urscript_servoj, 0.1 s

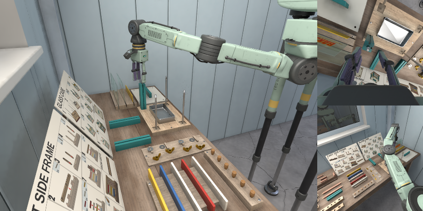R joints 16 103 90 44 -98 -98 97, 760 -423 930, 1 -1 -100, -38 93 -1, 47. Torso joints 616. Base. Camera 1004 507 1252, -31 -84 -45, -94 35 -1
servoj([0.2744, 1.7910, 1.5701, 0.7754, -1.7187, -1.7173, 1.6961])
rq_move(154)
set_torso([0.616])
set_base([0.000, 0.000, 0.0000])

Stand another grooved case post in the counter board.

servoj([0.2569, 1.7783, 1.5892, 0.7648, -1.7205, -1.7083, 1.3002])
set_torso([0.618])
